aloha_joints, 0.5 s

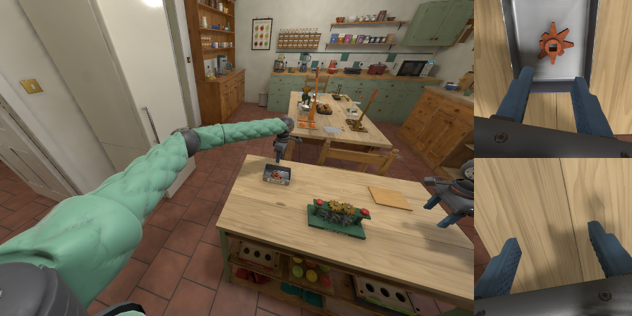R joints 47 70 -46 102 77 -95 115, 716 -563 975, 0 0 -100, 100 1 0, 70. L joints 80 19 -85 70 81 -88 -54, 945 24 946, 0 0 -100, -97 24 0, 40. Torso joints 723. Base. Camera 149 22 1499, 77 25 -58, 31 -95 -1
[1.401, 0.339, -1.492, 1.216, 1.408, -1.528, -0.935, 0.36, 0.823, 1.226, -0.800, 1.780, 1.347, -1.661, 2.010, 0.64, 0.723, 0.000, 0.000, 0.000]

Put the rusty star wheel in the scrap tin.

done
